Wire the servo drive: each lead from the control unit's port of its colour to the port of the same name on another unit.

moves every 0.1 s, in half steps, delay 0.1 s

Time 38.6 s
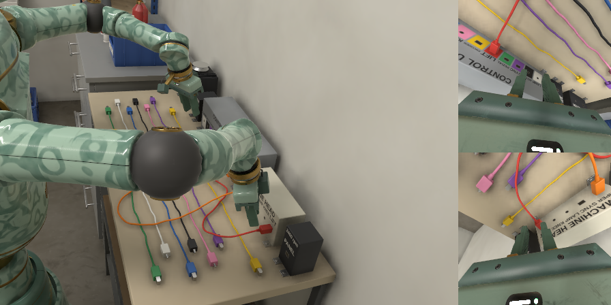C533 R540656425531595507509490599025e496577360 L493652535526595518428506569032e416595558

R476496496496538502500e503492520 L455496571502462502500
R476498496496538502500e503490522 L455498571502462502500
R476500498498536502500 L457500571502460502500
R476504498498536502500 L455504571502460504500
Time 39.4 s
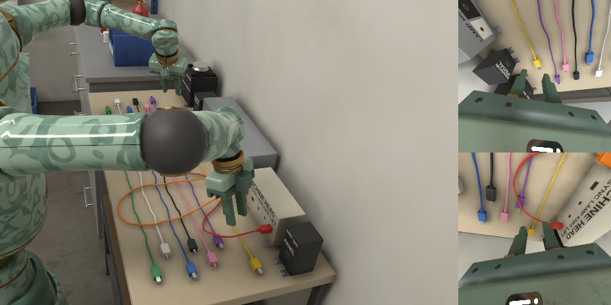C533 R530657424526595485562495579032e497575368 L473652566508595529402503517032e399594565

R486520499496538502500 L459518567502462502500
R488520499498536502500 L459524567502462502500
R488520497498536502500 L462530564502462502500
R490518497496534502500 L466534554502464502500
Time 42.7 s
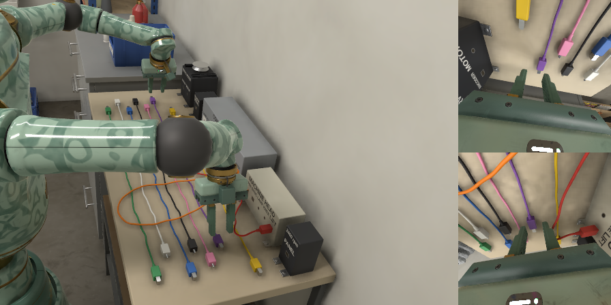C533 R524668425511595471593500536032e499584379 L458666591489595530406500465032e394599566

R508484495
R502494498
hold
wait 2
R498518500 L498518500
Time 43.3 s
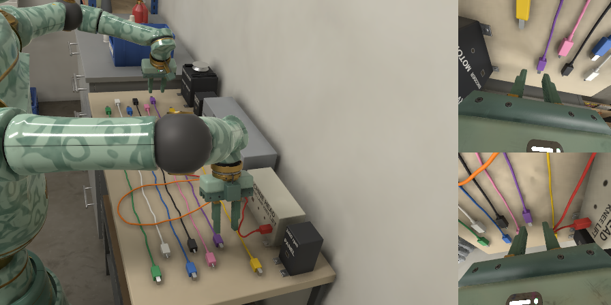C533 R525665424511595471593500536032e499582378 L458666591489595529406500465032e394599566

R498534500 L498534500500498500500
R500532500 L500532500
R500520500500500498500 L500520500
R494508496 L492508497
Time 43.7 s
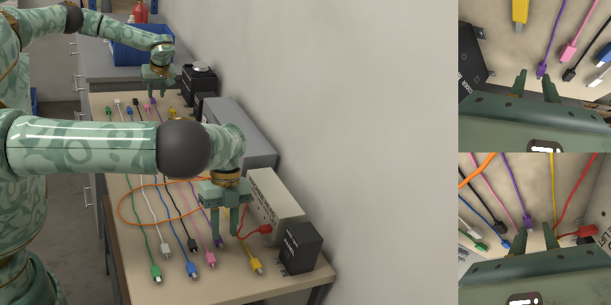C533 R525671424511595470593501536032e499585379 L458672591489595529407500464032e395602566

R486504493 L486504495
R486508493 L486508495
R490512495 L488510495
R494512498 L492512497
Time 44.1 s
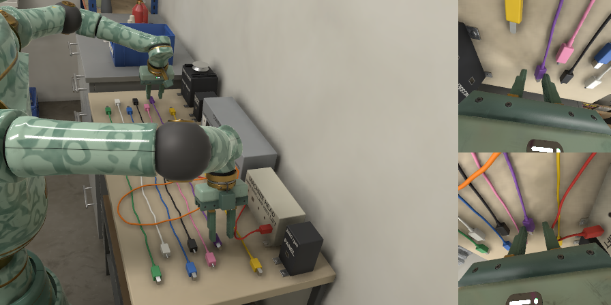C533 R523671423512595471593500536032e499586378 L456672590489595529407500464032e394602566

R496512498500500500491 L496510498500500500492
R488504501 L495502492
R482498505 L489498483
R488498505
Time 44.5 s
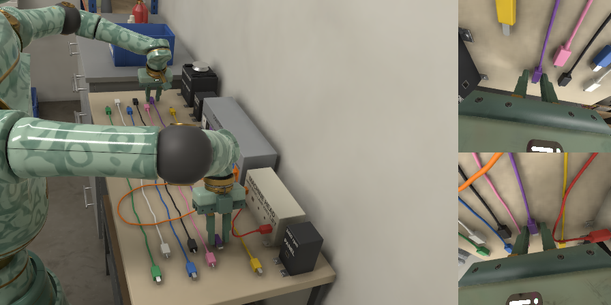C533 R522674423511595470593500536024e499587378 L455674589489595529407500464024e392603566

R496498502 L498500496
hold
R500498500500500500476 L498498498500500500476
L498498500
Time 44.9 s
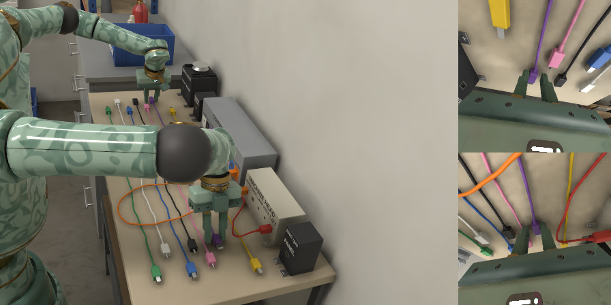C533 R520673424511595470593500536024e499586378 L454674587489595529407500464024e391602567

R498500500
hold
hold
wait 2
R500488500500494500500 L500480496500504500500
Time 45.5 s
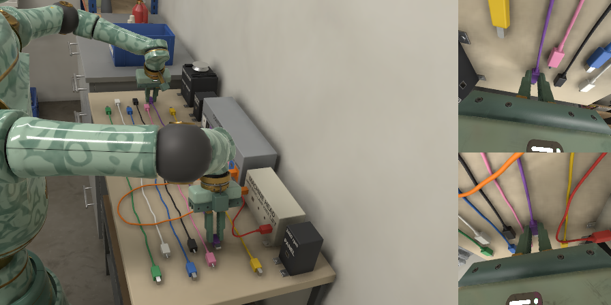C533 R520673424511595470593500536014e499586378 L454674587489595529407500464014e391602567

R500478500500486500500 L502458494500508500500
R502472500500478500500 L507448488500518500500
R502474502500470500500 L511448483500530500500
R504474504500466500500 L518450473500536500500
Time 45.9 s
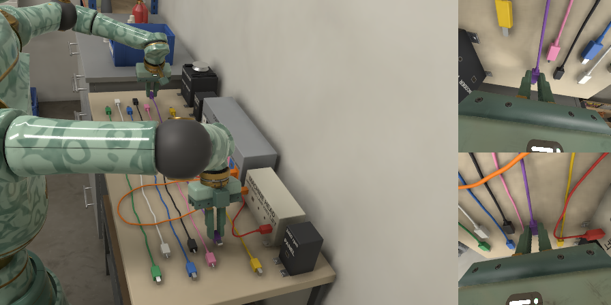C533 R520670424514595472589500545014e499583377 L455667586491595530404500471014e390600567

R504474504500464500500 L522454467500536500500
R504474504500464500500 L525462462500536500500
R504474506500464500500 L527466458500536500500
R505474508502466500500 L529472454500536500500
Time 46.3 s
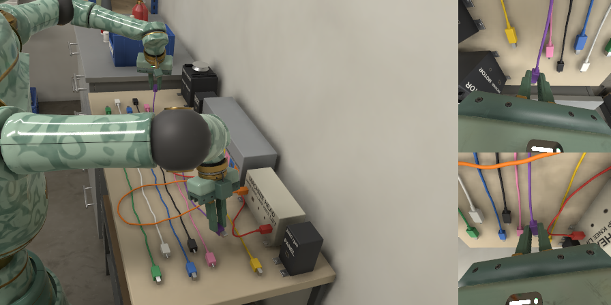C533 R521664425521595476574500567014e498578375 L460658580500595532400500498014e389596567

R505474510502466500500 L531476452500536500500
R507476513500464500500 L533482450500536500500
R507478513500464500500 L533484450500536500500
R509480517500464500500 L533488450500536500500
